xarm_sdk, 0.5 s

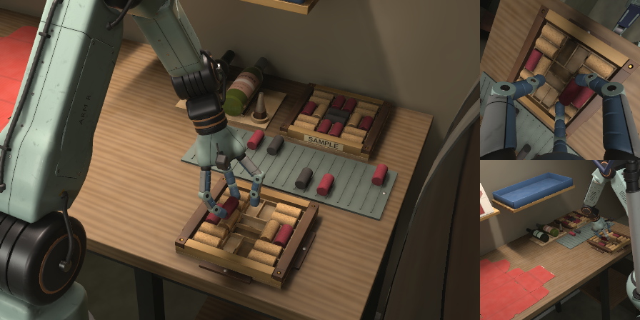R 363 -191 73, -20 -38 -90, 9 91 -40, 55, tips 0 -35 146, 31 18 147, -31 18 146. Base. Camera -543 -395 915, 76 17 -62, 24 -97 3
arm.set_servo_cartesian([363.0, -191.0, 73.1, -156.2, -8.7, 170.6])
arm.set_gripper_position(327)
arm.move_thumb(0.0, -34.9, 146.2)
arm.move_index(31.0, 17.6, 147.0)
arm.move_middle(-30.7, 17.6, 146.4)
base.move(0.0, 0.0, 0.0)

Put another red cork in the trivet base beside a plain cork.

arm.set_servo_cartesian([308.7, -210.9, 71.9, -159.9, -11.0, 170.9])
arm.set_gripper_position(239)
arm.move_thumb(0.0, -34.9, 146.0)
arm.move_index(26.0, 16.6, 146.1)
arm.move_middle(-27.0, 16.9, 145.7)
base.move(0.0, -0.2, 0.0)
